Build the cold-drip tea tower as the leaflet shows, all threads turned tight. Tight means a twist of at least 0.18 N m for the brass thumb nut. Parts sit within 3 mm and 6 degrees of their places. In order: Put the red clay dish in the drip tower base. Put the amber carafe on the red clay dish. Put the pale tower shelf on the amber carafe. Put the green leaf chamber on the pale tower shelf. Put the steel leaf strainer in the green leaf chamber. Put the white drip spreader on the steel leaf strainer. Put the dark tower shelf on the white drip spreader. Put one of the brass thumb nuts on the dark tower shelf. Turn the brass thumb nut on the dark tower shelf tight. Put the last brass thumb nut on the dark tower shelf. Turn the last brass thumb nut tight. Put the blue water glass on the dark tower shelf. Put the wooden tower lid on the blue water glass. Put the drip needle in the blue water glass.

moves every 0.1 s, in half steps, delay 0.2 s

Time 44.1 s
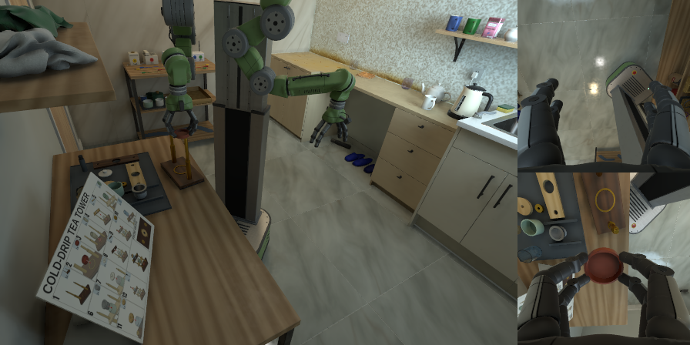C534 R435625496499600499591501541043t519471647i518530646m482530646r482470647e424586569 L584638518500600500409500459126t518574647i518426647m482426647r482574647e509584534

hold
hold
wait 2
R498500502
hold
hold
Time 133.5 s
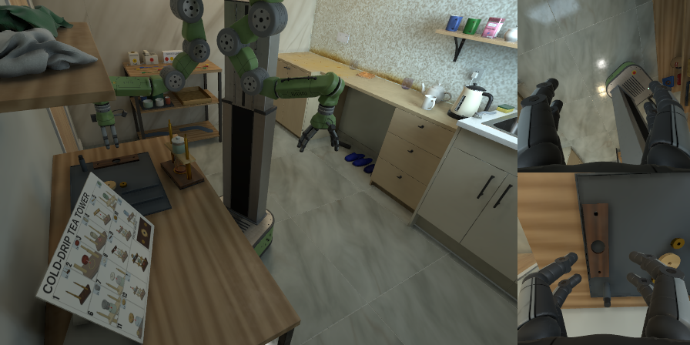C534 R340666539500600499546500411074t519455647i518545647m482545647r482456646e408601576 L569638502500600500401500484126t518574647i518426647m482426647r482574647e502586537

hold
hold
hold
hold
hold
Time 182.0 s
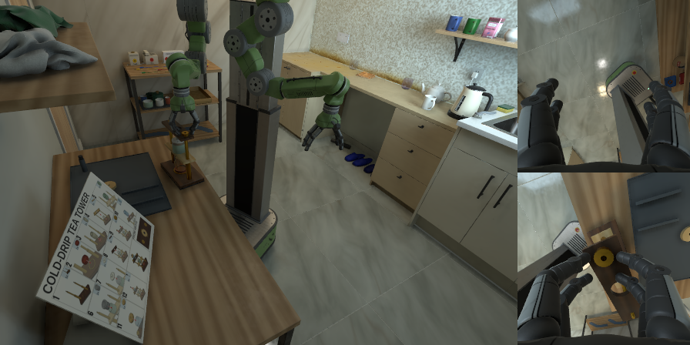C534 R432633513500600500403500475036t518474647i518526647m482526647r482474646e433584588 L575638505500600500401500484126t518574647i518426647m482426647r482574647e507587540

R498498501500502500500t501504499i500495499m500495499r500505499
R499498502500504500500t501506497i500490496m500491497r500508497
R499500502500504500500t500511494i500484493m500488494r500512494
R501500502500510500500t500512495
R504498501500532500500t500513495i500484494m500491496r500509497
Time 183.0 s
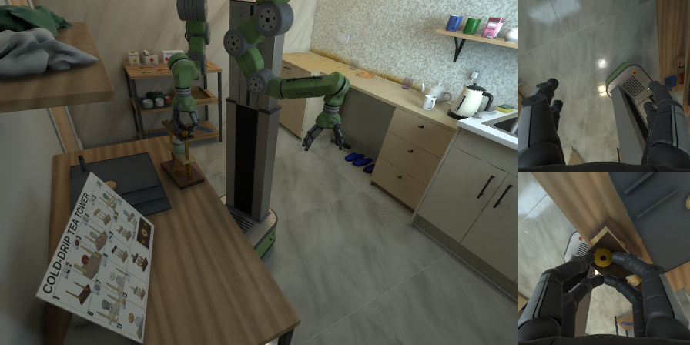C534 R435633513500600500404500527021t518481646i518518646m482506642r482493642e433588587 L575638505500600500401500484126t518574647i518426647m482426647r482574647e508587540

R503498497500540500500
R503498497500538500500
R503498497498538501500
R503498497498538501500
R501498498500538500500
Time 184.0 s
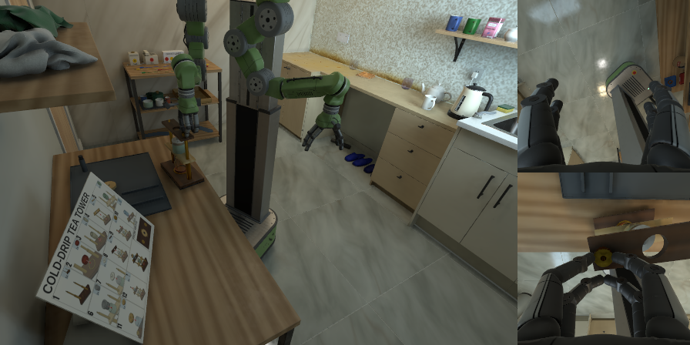C534 R438633510500600500456500590021t518481646i518519646m482506642r482493642e433592584 L575638505500600500401500484126t518574647i518426647m482426647r482574647e507587540

R500498492498568501500e501502489
R498500486500598500500e500498485
R496498485500612500500e501498481
R494498485500614500500e499502482
R490500488500614500500e500500485
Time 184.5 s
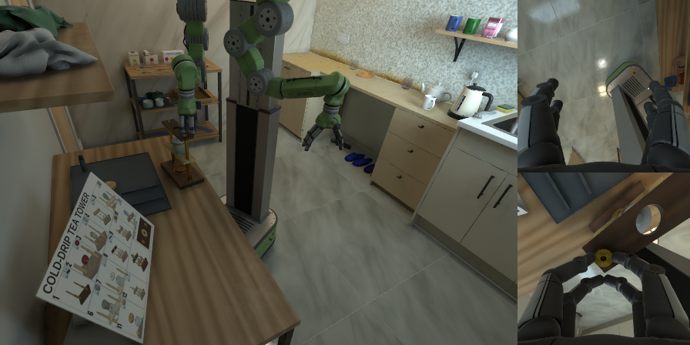C534 R438633507500600500519500598021t518482646i518519646m482506642r482493642e434592580 L575638505500600500401500484126t518574647i518426647m482426647r482574647e507587540

R487498489500614500500e499500488
R483498492498616501500e498502492 Le498494501
R482498497498616501500e496500495
R481498499500614500500e497500497
R482500503500614500500e498500499
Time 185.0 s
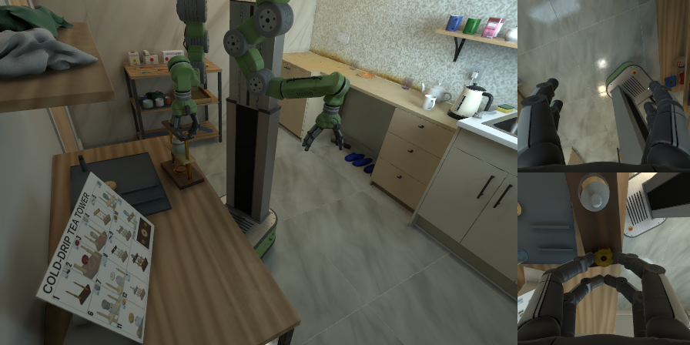C534 R435633504500600500595500530021t518482646i518519646m482506642r482493642e433593578 L575638505500600500401500484126t518574647i518426647m482426647r482574647e507586540

R483500507500614500500e497500503
R484498511500614500500e498500507
R485498513500614500500e499498511
R488498516498614501500e497500513
R492498517498614501500e500502515
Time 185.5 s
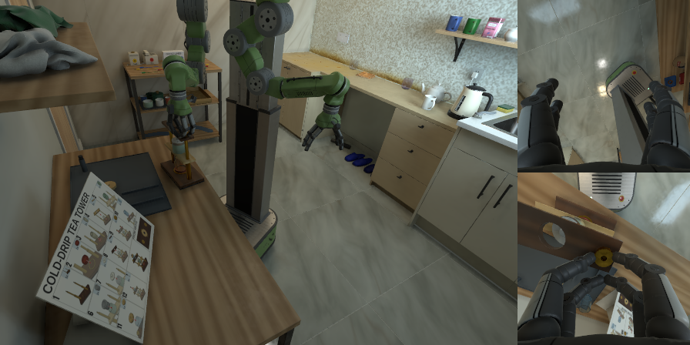C534 R430633505500600500573500432021t518482646i518519646m482506642r482493642e433593579 L575638505500600500401500484126t518574647i518426647m482426647r482574647e507586540

R495500520500614500500e500500515
R499500519500614500500e500498515
R503500518500614500500e500504515
R504498515500600500500e502508514
R506498513500582500500i501484494
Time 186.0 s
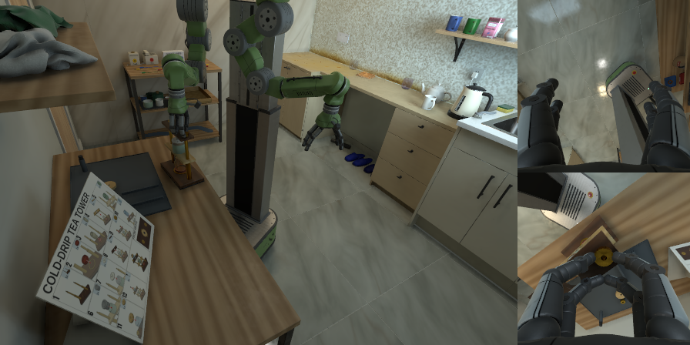C534 R429633509500600500476500403021t518482646i518519646m482506642r482493642e433593583 L575638505500600500401500484126t518574647i518426647m482426647r482574647e507586540

R504498507500548500500i501484494
R501500502499518498500i501484494
Ri501484494
Ri501484494
Rt500509497i501488496m500498499r500502499
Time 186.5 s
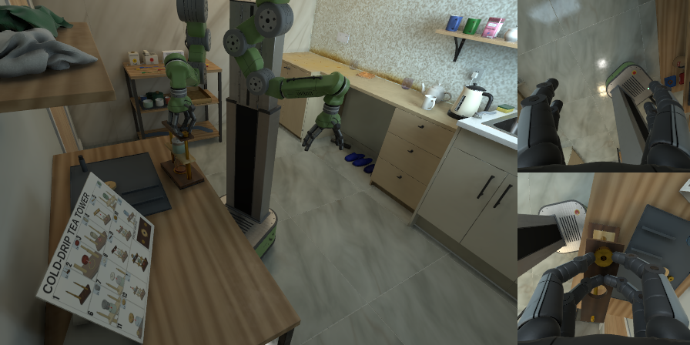C534 R430633511500600500432500426021t518482646i518519646m482506642r482493642e433595584 L575638505500600500401500484126t518574647i518426647m482426647r482574647e507587540

R498498501500498500500t500503499i500496499m500499500r500501500
Rt500499500i500501500m500501500r500499500
R498500501500496500500t500499500i500501500
R498500501500488500500t500499500i500502500m500502500r500498500
R498500499500466500500t500498500i500502500m500503500r500497500
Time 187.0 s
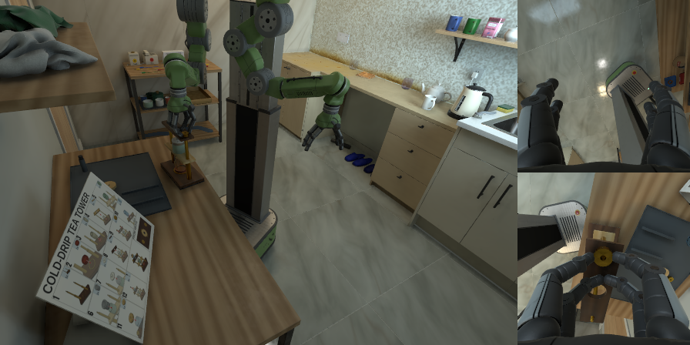C534 R430633511500600500434500425024t518480647i518520646m482507642r482492642e433595584 L575638505500600500401500484126t518574647i518426647m482426647r482574647e507587540

R496500495500442500500t500495499i500506500m500509501r500491501
R495500489500416500500t500494499i500506500m500513503r500487503
R496498485501396502500t500496500m500513504r500487504
R499498484501388502500t500499500i500501500m500510503r500490503
R502500485500388500500
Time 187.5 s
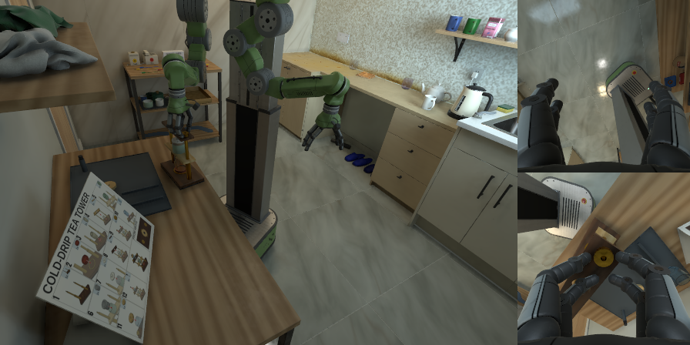C534 R429633509500600501489501401037t518474646i518526646m482519645r482480645e433592582 L575638505500600500401500484126t518574647i518426647m482426647r482574647e507587540

R506500486500388500500m500504501r500497501e500476494 Le500502500
R509498487500386500500
R512498490500386500500
R515500494500388500500r500499500
R515498496500388500500
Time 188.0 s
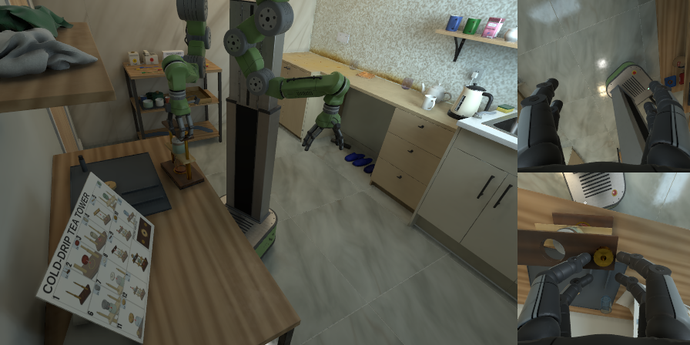C534 R431633505499600501581501442036t518474646i518526646m482526647r482475647e433586580 L575638505500600500401500484126t518574647i518426647m482426647r482574647e507587540

R516498499500388500500
R516500504500388500500e502500501
R516500506500388500500e501506504 Le500496500
R515498508500388500500e502504506
R514498513502386499500e501504510
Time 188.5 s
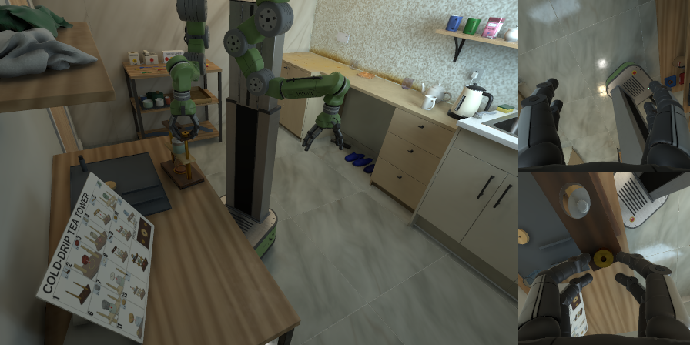C534 R435633504499600500591501541036t518474646i518526646m482526647r482474647e433585580 L575638505500600500401500484126t518574647i518426647m482426647r482574647e507587540

R511502516502386499500e501506512
R507500517500388500500e500502515
R503500518500388500500e499502517
R499500519501386502500e499502517
R497500519501386502500e499500517
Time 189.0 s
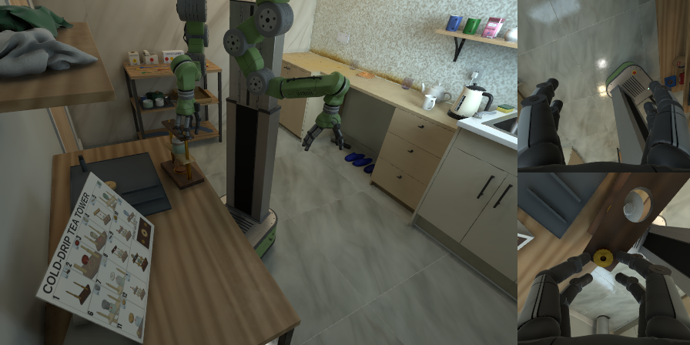C534 R438633508500600500510500600036t518474646i518526646m482526647r482474647e433585584 L575638505500600500401500484126t518574647i518426647m482426647r482574647e507587540

R494498516500388500500e498500515
R490500515502388499500e499502513
R487500514502386501500e499502511
R484500511501386502500e498500509
R483498507500388500500e500500506
